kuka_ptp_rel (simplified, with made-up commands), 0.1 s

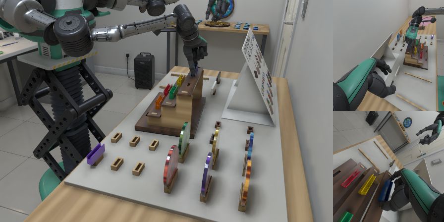R joints 77 6 -62 57 88 -72 -66, 571 89 184, 21 6 -98, -24 97 1, 44, tips 15 6 124, 15 85 125, 6 45 63, -10 43 56, -22 42 51. L joints 64 60 -21 65 97 -101 -26, 501 429 315, -22 -31 -92, -82 57 0, 40, tips 15 -19 125, 23 -74 125, 6 -74 125, -10 -40 66, -22 -39 59. Torso joints 288. Base. Camera 929 -804 501, -42 78 -46, 88 47 1

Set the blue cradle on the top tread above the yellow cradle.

R: PTP_REL {A1 0.04, A2 -0.05, A3 0.03, A4 -0.06, A5 -0.02, A6 -0.04, A7 0.01}
R: GRIP(28.5)
R: SET_thumb({thumb_x -0.8, thumb_y -10.4, thumb_z 1.5})
R: SET_index({index_x -1.2, index_y 11.1, index_z 1.7})
L: GRIP(40.2)
